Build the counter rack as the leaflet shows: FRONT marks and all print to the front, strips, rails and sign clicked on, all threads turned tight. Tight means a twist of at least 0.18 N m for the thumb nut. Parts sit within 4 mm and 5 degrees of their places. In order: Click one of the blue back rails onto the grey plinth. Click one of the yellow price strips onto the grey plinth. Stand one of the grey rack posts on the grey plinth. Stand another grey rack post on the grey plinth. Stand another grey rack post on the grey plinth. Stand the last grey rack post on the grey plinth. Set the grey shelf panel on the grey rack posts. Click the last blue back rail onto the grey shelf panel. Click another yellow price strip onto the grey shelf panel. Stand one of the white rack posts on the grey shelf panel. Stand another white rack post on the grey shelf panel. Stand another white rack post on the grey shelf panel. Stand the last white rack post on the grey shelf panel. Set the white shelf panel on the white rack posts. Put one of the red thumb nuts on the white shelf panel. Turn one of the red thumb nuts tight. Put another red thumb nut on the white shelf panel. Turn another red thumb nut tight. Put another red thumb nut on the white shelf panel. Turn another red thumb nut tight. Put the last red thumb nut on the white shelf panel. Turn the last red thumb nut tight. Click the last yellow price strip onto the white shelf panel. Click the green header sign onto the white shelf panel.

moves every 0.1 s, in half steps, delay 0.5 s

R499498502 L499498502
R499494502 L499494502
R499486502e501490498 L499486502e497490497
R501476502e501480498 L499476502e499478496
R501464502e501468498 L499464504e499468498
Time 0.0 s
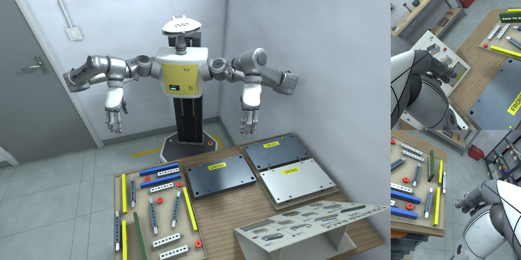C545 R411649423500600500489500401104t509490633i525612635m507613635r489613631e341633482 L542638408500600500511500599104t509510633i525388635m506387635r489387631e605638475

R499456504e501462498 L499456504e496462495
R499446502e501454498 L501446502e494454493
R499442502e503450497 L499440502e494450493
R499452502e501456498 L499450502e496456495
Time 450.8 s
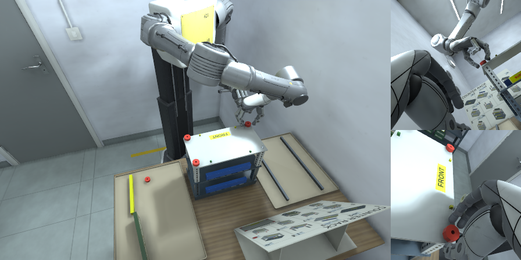C545 R549647413499600500401499510033t515526634i525575635m506575635r489544571e503567390 L556675480518542411492591541019t512492634i522458620m505457616r489459615e530654617

Rt500503500i500501500m500496500
Rt500498500i500501500m500496500
Rt500499500i500498500m501500500
Rt501511497i499492498m500496498r500500499
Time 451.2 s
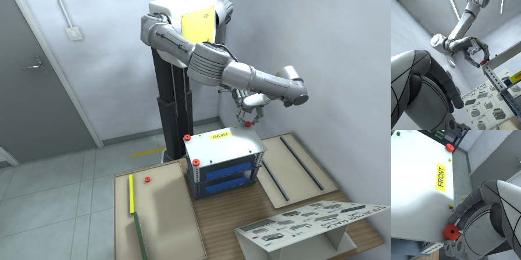C545 R550647414499600500401499510025t515530634i525571635m506571635r489544571e503567390 L556675480518542411492591541019t512492634i522458620m505457616r489459615e530654617

Rt502520495i498488497m500492496r500500497
Rt501517496i499490497
Rt501519494i498489496m500492496r500500497
Rt502521493i498487496m499490496r500500497
Rt502522493r500500497
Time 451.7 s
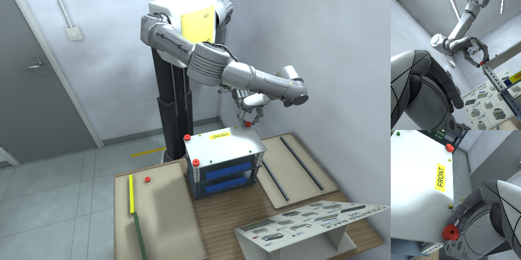C545 R549647414499600500401499510023t515530634i526569636m507567635r489544571e503567390 L556675480518542411492591541019t512492634i522458620m505457616r489459615e530654617

Rt502521493r500500497
Rt501521493r500501497
Rt501522493m500492497r500501497
R496500501499498498500t501522493r500501497
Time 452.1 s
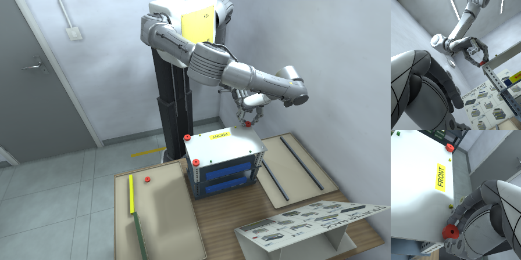C545 R550647414499600500401499510018t516533634i526568635m507566634r489544567e503567390 L556675480518542411492591541019t512492634i522458620m505457616r489459615e530654617

R494500500499490498500t501522492r500501498
R491498498500480500500t501521493
R491498498500476500500t501523491i498486495m500492496r499501499
R492500500500474500500t501525491m500491496
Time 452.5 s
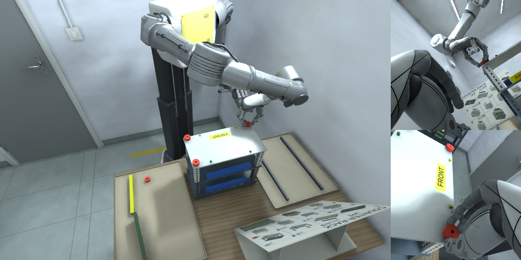C545 R550647414499600500401499510017t516533634i526568636m506565634r489545563e503567390 L556675480518542411492591541019t512492634i522458620m505457616r489459615e530654617

R491500498500474500500t501525491i497486495
R491498498500474500500t502528489i497485494m500490495
R493500498500466500500t502531487i497484494m500489495e514464512
R494500500498460501500t502531487
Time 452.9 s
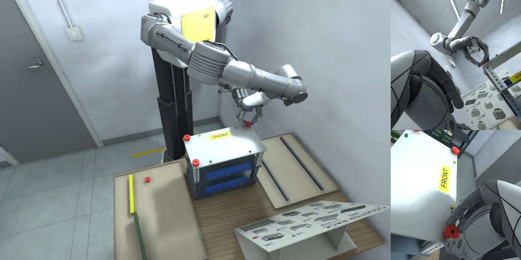C545 R549647414500600500400500501017t516533634i526568636m506565634r489546561e503566390 L556675480518542411492591541019t512492634i522458620m505457616r489459615e530654617

R494502500498470501500t502531487
R496506499500490500500t502531487i496484494
R495508497500506500500t502531487
R495506497500518500500t502531487
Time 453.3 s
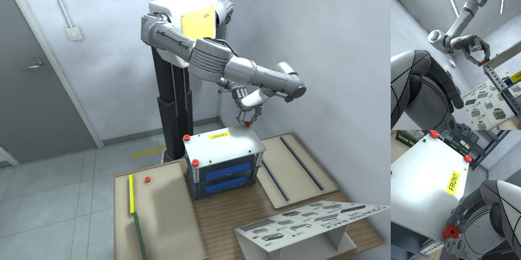C545 R548647413500600500402500482017t516533634i526567635m506564634r488546560e503564391 L556675480518542411492591541019t512492634i522458620m505457616r489459615e530654617

R495506497500542500500t502531487
R495506497500564500500t502531487
R495506497500576500500t502531487
R495506497500578500500t502531487e474524483
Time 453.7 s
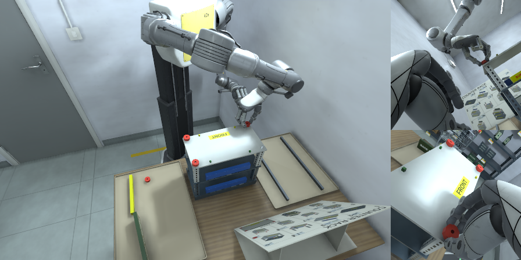C545 R548647414500600500406500466016t516533633i526567635m506564634r488546560e505559393 L556675480518542411492591541019t512492634i522458620m505457616r489459615e530653617

R493506498500578500500t501531487 Le499502498
R493506498500578500500t501531487
R495506497502578499500t501531487
R494506495501572498500t501531487
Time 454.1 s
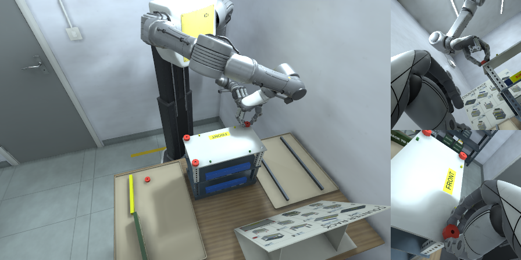C545 R548647413499600499400499498017t516533633i526567635m506564634r488546560e504562391 L556675480518542411492591541019t512492634i522458620m505457616r489459615e530653617

R493506498500548500500t501531487
R493506498500520500500t501531487
Rt501531487
Rt501531487
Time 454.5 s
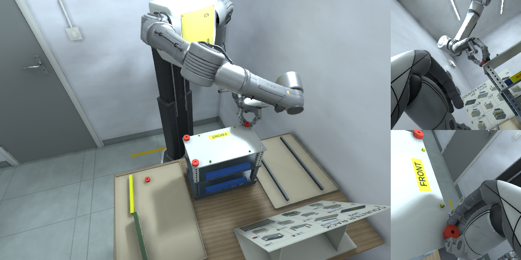C545 R549647414499600499414499551017t516533633i526567635m506564634r488546560e498566388 L556675480518542411492591541019t512492634i522458620m505457616r489459615e530653617

R496506499500504500500t501531487
R500504500500516500500t501531487
R504504501500534500500t501531487
R502504501500558500500t500531487
